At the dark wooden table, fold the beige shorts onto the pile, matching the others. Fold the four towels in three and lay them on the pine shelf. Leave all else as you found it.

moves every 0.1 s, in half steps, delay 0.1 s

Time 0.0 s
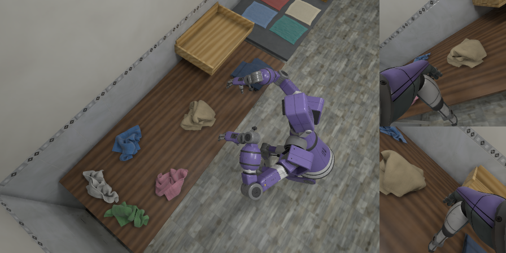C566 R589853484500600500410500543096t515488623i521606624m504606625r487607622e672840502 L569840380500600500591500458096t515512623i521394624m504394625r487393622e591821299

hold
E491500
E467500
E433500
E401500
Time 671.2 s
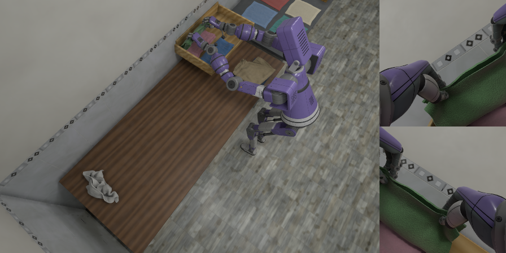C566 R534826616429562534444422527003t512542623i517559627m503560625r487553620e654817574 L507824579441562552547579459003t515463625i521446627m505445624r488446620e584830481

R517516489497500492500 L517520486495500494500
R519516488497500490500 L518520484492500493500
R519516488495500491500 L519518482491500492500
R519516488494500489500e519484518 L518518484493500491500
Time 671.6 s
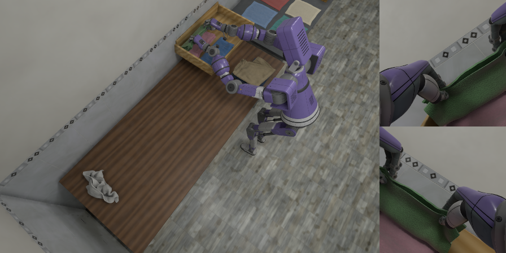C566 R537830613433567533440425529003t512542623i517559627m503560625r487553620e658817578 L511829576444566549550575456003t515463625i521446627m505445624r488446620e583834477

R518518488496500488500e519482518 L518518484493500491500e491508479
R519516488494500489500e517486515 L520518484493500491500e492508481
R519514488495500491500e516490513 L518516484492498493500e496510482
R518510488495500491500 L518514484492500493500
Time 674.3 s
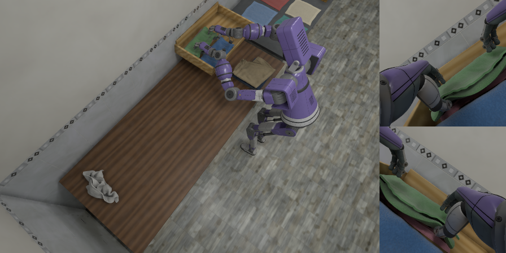C566 R550840603449582525426443536044t515517624i521576625m504577625r487577621e668812585 L524839566457582538562558446044t515483624i521424625m504424625r488424622e582840467

hold
hold
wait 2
R500498500
L502498499
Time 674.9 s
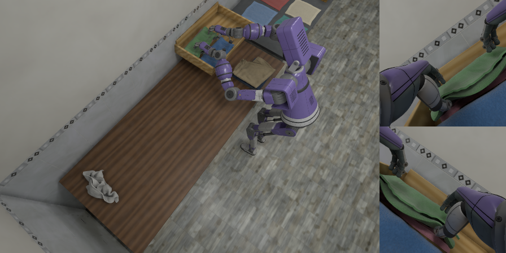C566 R550839603449582525426443536044t515517624i521576625m504577625r487577621e668812585 L524839566457582538561558446044t515483624i521424625m504424625r488424622e581840467

hold
L500500500
hold
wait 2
R506496495499500498500 L506496495499500498500
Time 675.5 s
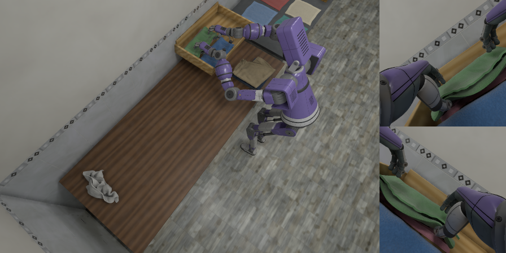C566 R550839603449582525426443536044t515517624i521576625m504577625r487577621e668812585 L524839566457582538562558446044t515483624i521424625m504424625r488424622e581840467

R514494489498500497500 L514494489498500497500
R516492488498500497500 L517492486496500495500
R516490488499500496500 L516492488495500497500
R517482486499500496500e512478509 L516484488498500497500
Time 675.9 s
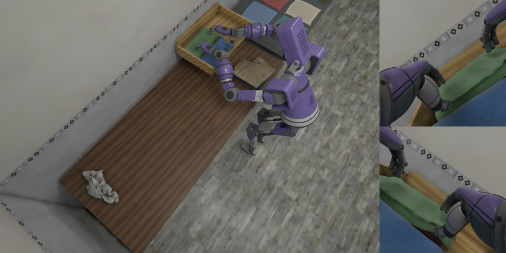C566 R553837601451584524425445536044t515517624i521576625m504576625r487577621e671810587 L528837563459584536563555445044t515483624i521424625m504424625r488424622e581840465

R520476484498500497500 L517476486498500497500
R524470481496500495500 L519470485496498495500
R522472483498500494500 L519470485
R522470483499500496500 L520472487498500497500
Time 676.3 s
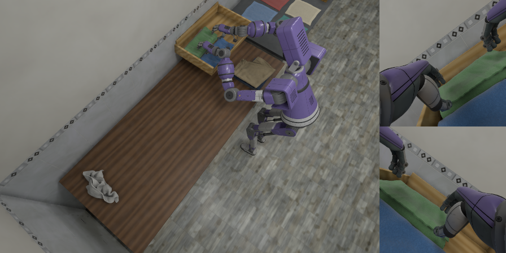C566 R558831597453585523423448537044t515517624i521576625m504576625r487577621e674805589 L532831560461585534565552444044t515483624i521424625m504424625r488424622e580839465

R525472483496500495500 L519474482496500495500
R536468484495500494500 L520468471495500494500
R549466484497500492500 L523466459493500495500
R554464485497500492500 L525464455492500493500e483482478
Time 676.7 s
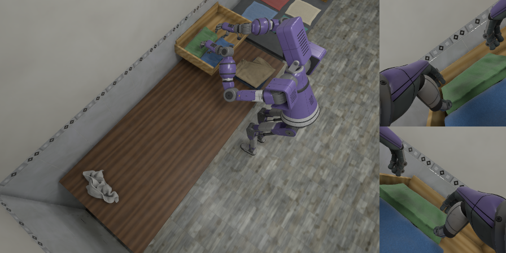C566 R565826594457588521421452539044t515517624i521576625m504576625r487577621e678802590 L536826555463587532566548443044t515483624i521424625m504424625r488423622e579837464

R554466485495500491500e539468510 L524466453494500492500
R554466485495500491500e540466509 L522468454494500492500
R550468486497500492500 L521468458494500492500
R531480491498500494500 L515480473
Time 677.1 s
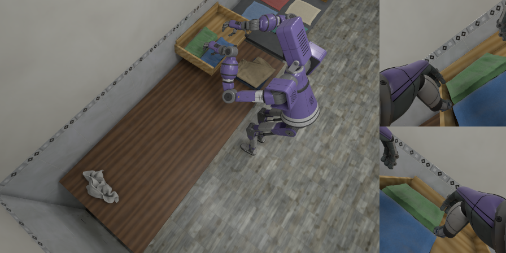C566 R577818590462590519419457540044t515517624i521576625m504576625r487577621e687796593 L542818544468591528569542441044t515483624i521424625m504424625r488423622e575834459

L504492492
hold
hold
R500500500
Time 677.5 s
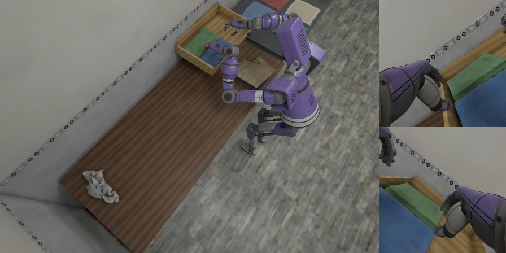C566 R579817590463591518418459540044t515517624i521576625m504576625r487577621e689794593 L543817542469591527569541440044t515483624i521424625m504424625r488423622e574833458

B500501500
B500502500
B499503500
B499505500
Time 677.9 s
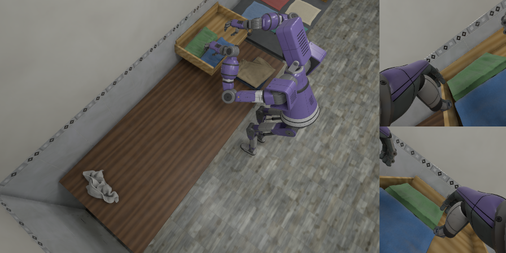C566 R579817589463591518418459540044t515517624i521576625m504576625r487577621e689794592 L542817542469591527569541440044t515483624i521424625m504424625r488423622e574833458

L502500499 B499507500
B499508500
B499509500
B499510500
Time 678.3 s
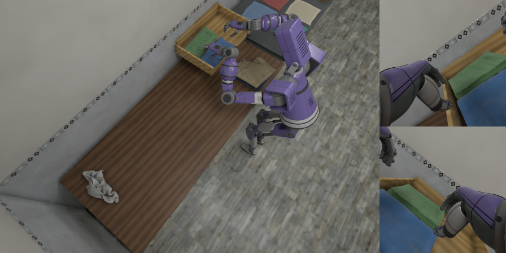C566 R578817586463591518418459540044t515517624i521576625m504576625r487577621e688794590 L541817539469591527569541440044t515483624i521424625m504424625r488423622e573833456

B499512500
B498513500
B498515500
B498516501
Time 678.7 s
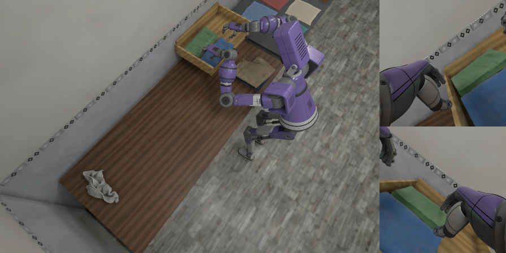C566 R575817582463591518418459540044t515517624i521576625m504576625r487577621e685794586 L538817534469591527569541440044t515483624i521424625m504424625r488423622e570833451

B498517501
B498518500
B497520500
B497521500
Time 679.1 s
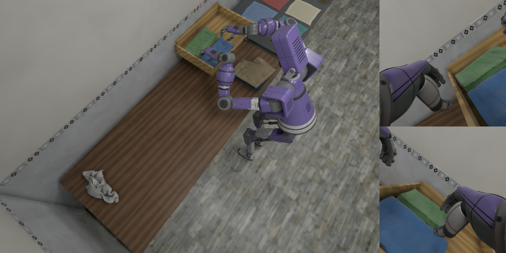C566 R570817574463591518418459540044t515517624i521576625m504576625r487577621e680794578 L533817527469591527569541441044t515483624i521424625m504424625r488423622e565833443

B497523500
B497524500
B497524500
B497525500
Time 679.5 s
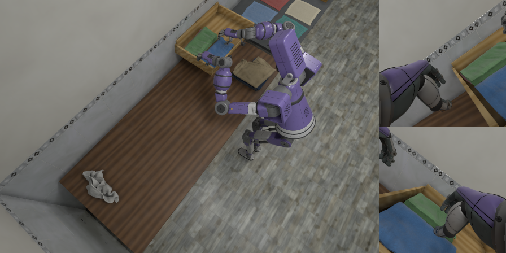C566 R565817566463591518418459540044t515517624i521576625m504576625r487577621e676794571 L529817519469591527569541441044t515483624i521424625m504424625r488423622e561833436

B497526501
B497528501
B496529500
B496530500
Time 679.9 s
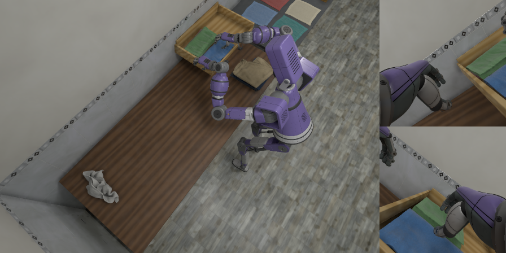C566 R558817554463591518418459540044t515517624i521576625m504576625r487577621e668794558 L521817507469591527569541441044t515483624i521424625m504424625r488423622e553833423

B496531500
B496532500
B496532501
B496533501
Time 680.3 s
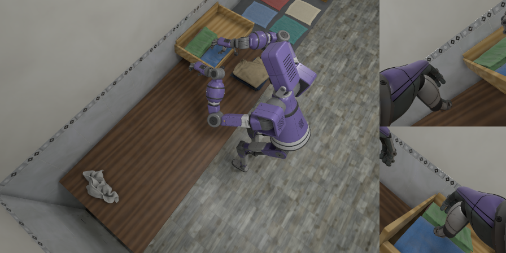C566 R551817542463591518418459540044t515517624i521576625m504576625r487577621e660794546 L514817495469591527569541441044t515483624i521424625m504424625r488423622e546833411

B496534500
B495536500
B495536500
B495536501
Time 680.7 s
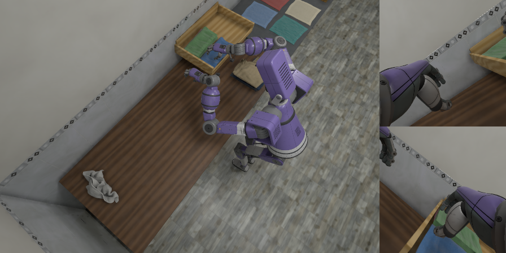C566 R543817530463591518418459540044t515517624i521576625m504576625r487577621e654794536 L507817483469591527570541441044t515483624i521424625m504424625r488423622e540833401

B496536501
B496537500
B495538500
B495539500
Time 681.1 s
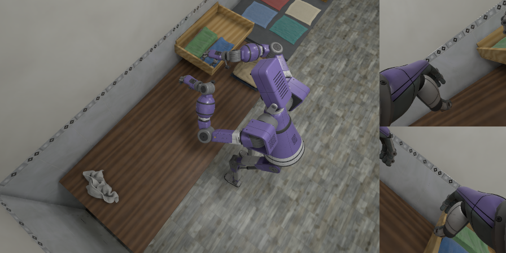C566 R534817514463591518418459540044t515517624i521576625m504576625r487577621e644794518 L497817467469591526570541441044t515483624i521424625m504424625r488423622e530833383

B495539501
B495540501
B495540501
B495540500
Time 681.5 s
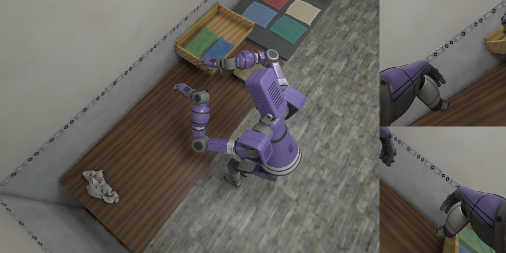C566 R526817501463591518418459540044t515517624i521576625m504576625r487577621e636794507 L489817453469591526570541441044t515483624i521424625m504424625r488423622e523833371

B495540500
B495541500
B495541500
B495540501
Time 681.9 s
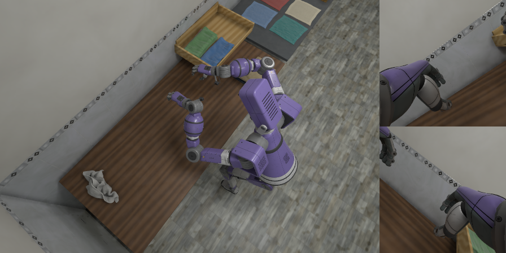C566 R516817485463591518418459540044t515517624i521576625m504576625r487577621e627794491 L480817437469591526570541441044t515483624i521424625m504424625r488423622e513833356

B495540501
B495540500
B495540500
B494540501
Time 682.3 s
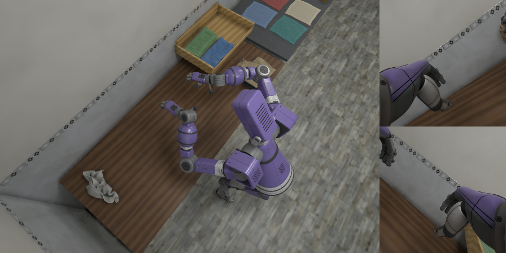C566 R506817467463591518418459539044t515517624i521576625m504576625r487577621e615794472 L469817420469591526570541441044t515483624i521424625m504424625r488423622e502833336

B495540501
B495540500
B495539500
B495540500
